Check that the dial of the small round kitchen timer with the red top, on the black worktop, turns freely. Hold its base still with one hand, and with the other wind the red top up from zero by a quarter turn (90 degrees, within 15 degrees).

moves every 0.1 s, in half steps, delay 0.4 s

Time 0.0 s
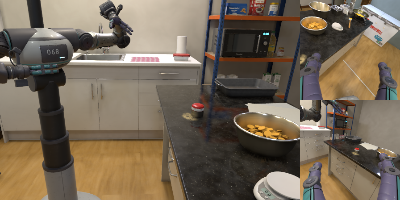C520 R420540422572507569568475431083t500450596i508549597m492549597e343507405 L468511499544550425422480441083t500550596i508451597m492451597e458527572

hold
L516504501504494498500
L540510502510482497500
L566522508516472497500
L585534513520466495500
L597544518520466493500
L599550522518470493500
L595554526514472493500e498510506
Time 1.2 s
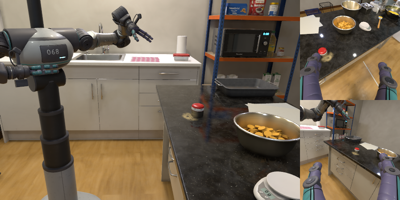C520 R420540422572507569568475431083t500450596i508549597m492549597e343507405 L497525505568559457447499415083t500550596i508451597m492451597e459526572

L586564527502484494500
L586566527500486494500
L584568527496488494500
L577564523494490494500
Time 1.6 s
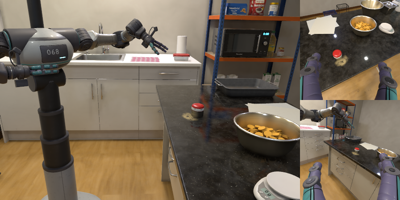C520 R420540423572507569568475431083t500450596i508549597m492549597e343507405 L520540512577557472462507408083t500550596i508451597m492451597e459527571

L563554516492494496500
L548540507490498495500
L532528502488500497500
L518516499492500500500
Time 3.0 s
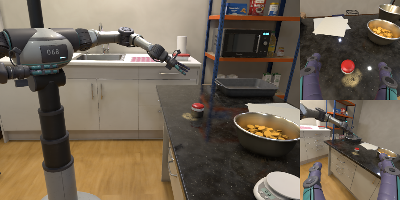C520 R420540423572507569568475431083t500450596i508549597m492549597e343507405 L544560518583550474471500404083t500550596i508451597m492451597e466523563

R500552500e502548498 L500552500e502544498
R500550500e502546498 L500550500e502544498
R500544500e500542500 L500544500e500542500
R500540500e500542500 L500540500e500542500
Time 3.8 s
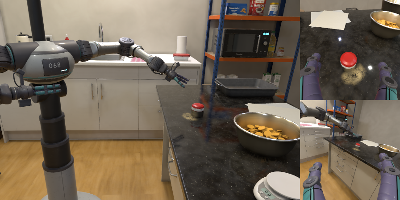C520 R420559422572507569568475431083t500450596i508549597m492549597e344524404 L544578518583550474471500404083t500550596i508451597m492451597e467539562

R500536500e500536500 L500536500e500536500
R500534500e500534500 L500532502e500536500
R500532500e500534502 L500530500e500534502
R500534500e498536502 L500534500e500538500
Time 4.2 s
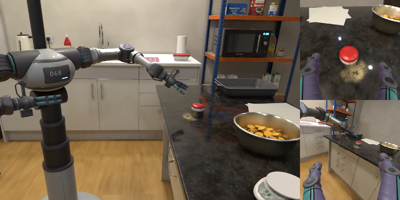C520 R420566423572507569568475431083t500450596i508549597m492549597e344532404 L543586518583550474471500404083t500550596i508451597m492451597e467547562

R500530500e496536502 L500530500e498540502
R500518500e496524502 L500520500e498528504
L500506500
hold
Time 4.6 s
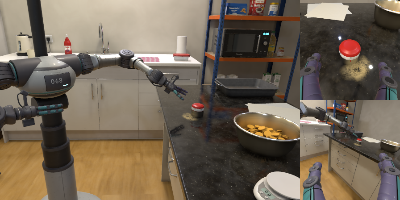C520 R420573422572507569568475431083t500450596i508549597m492549597e344540404 L544593518583550474471500404083t500550596i508451597m492451597e467555562

hold
hold
L514518497498500494500t500499500i500501500m500501500
L529534492497500488500t500495500i500505500m500505500
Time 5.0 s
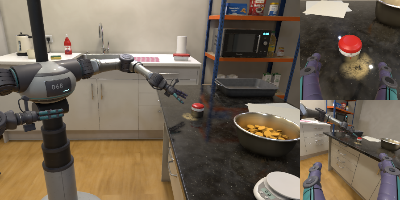C520 R420575422572507569568475431083t500450596i508549597m492549597e343543405 L544595518583550474471500404083t500550596i508451597m492451597e466559563

L535544488497500488500
L539544486497500488500t500495500i500505500m500505500
L541542486495500488500t500496500i500504500m500504500
L541538486495500488500t500496500i500505500m500505500
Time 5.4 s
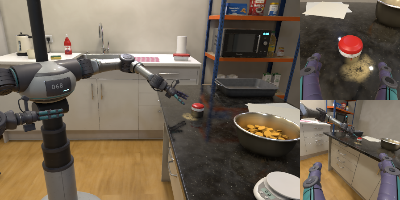C520 R420576422572507569568475431083t500450596i508549597m492549597e343543405 L547599517585546474471500404083t500549596i508452597m492452597e468559559

L537530488497500490500i500504500m500504500
L531522490498500494500t500497500i500504500m500504500
L520514493i500504500m500504500
L512508497500500498500t500497500i500504500m500504500
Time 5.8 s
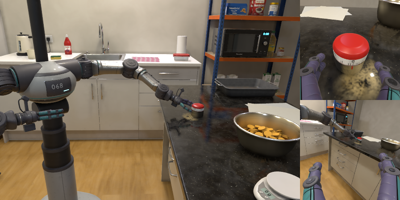C520 R420576422572507569568475431083t500450596i508549597m492549597e343543405 L557609514589537472470500404071t500542596i508459597m492459597e473567548

L506502500t500497500i500504500m500504500
Lt500497500i500504500m500504500
L500500500t500497500i500505500m500505500
Lt500497500
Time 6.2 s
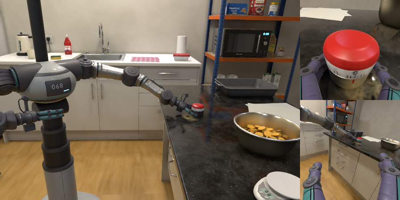C520 R420576422572507569568475431083t500450596i508549597m492549597e343543405 L561611513590535472470500405065t500539596i508463597m492463597e474574541

Lt500499500i500505500m500500499
Lt500485500i500511500m500511500
Lt500468494i500524497m500524497
Lt500457485i500533492m500534492
R502500502500502502500t500502500i500499500m500499500 L500496500i500533491
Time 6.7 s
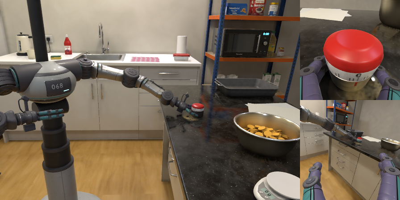C520 R420576422572507569568475431083t500450596i508549597m492549597e343543405 L561612513590534472470500405058t500537596i508467597m492467596e474575540

R520500507501508512500t500505500i500495500m500495500 L498484498504504498500t500457482i500535489m500535489
R541500513505516524500i500496500m500496500 L494468494510512499500
R565500520508526535500t500511503i500491502m500491502 L483456483518520499500
R581502525511536543500t500500499i500500499m500500499 L470452468524526497500
R584502527517540543500t500505501i500496501m500496501 L455454453528532496500
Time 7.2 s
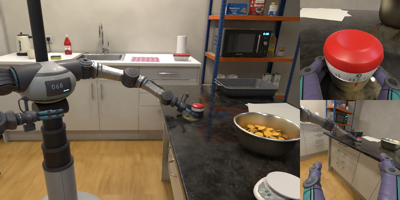C520 R421576423573509568567476430083t500451596i508548597m492548597e344542405 L561611513590535472470501405054t500534596i508468597m492468597e474573541

R584502531521540541500t500516501i500488502m500488502 L444458440530536496500
R582502531524540538500t500498499i500501499m500501499 L436466434530538494500
R578502531526540534500 L432474430531540492500
R568502530524536530500 L430480430531540490500
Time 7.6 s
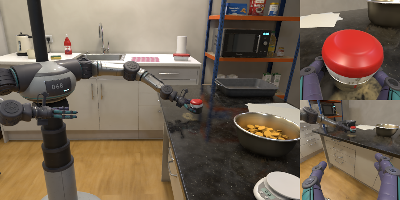C520 R438576428582528550551502414074t500457597i508543597m492543597e355536406 L555601506584539461452518414054t500534596i508468597m492468597e474561546

R559502526525532524500 L432482428529540488500
R563500524531536522500i500502500m500502500 L434486428525542488500
R570500528537540522500 L436490432525542486500
R572502533541540523500 L438494434523544485500
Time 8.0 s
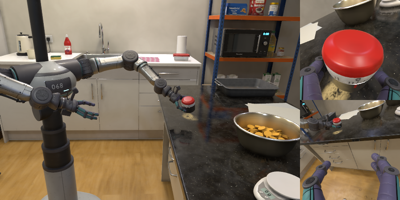C520 R454577434585541534525526407071t500459597i508541597m492541597e368541406 L542596492574544449434536434054t500534596i508468597m492468597e473548545

R568502532545540521500 L440496436521544485500
R562504528547538519500 L444498440519544483500
R557508526549536517500 L449498445517544481500
R551510523551534515500 L453498449515544479500
